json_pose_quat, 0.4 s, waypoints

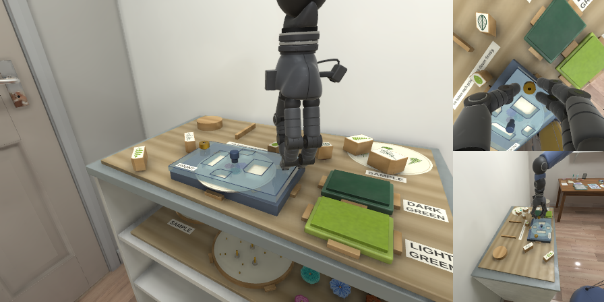R 700 -436 81, 0 0 -100, -75 -67 -1, 30, tips 0 -27 177, 15 25 178, -15 25 178. Camera 321 -587 276, 70 57 -43, 61 -79 -5
{"arm": {"position": [0.700, -0.436, 0.081], "rotation": [0.002, -0.913, 0.408, -0.001], "gripper": 0.030, "thumb": [0.000, -0.027, 0.177], "index": [0.015, 0.025, 0.178], "middle": [-0.015, 0.025, 0.178]}}

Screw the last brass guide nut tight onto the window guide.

{"arm": {"position": [0.699, -0.435, 0.067]}}
